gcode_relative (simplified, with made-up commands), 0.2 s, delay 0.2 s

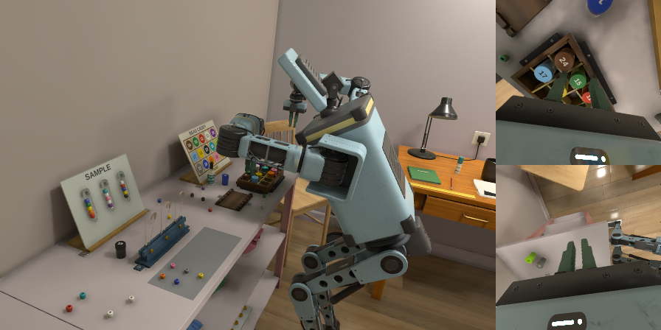R 380 -424 182, 0 -1 -100, -100 2 0, 13. L 446 -25 53, 0 0 -100, 70 -71 -1, 42. Base. Camera -43 1348 677, 32 -87 -38, -92 -37 8

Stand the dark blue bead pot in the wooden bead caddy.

T2 G91 G1 X26.0 Y25.9 Z12.2 A0.0 B-0.1 C1.7 S42.2
